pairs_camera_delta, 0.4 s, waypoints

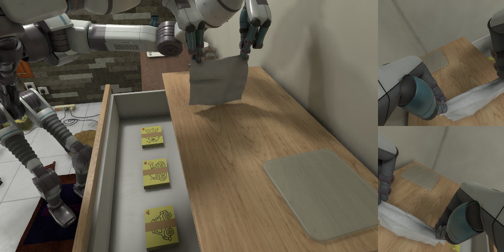R 22 -204 667, 17 77 62, 27 57 -78, 0, tips 18 49 154, 26 61 154, 9 56 78. L 173 -226 696, -14 81 58, -25 -59 77, 0, tips 20 -48 154, 25 -65 155, 9 -56 78. Camera 1377, 1 -79 -62

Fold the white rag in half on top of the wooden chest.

R: position x=+0 y=+1 z=-1 rotation rx=-0.2 ry=+0.0 rz=+0.0 thumb thumb_x=+8 thumb_y=+41 thumb_z=-19 index index_x=+7 index_y=-35 index_z=-19 middle middle_x=+0 middle_y=+0 middle_z=+0 | L: position x=+0 y=+2 z=+1 rotation rx=-0.4 ry=+0.2 rz=-0.2 thumb thumb_x=+7 thumb_y=-38 thumb_z=-18 index index_x=+8 index_y=+38 index_z=-20 middle middle_x=+0 middle_y=+0 middle_z=+0
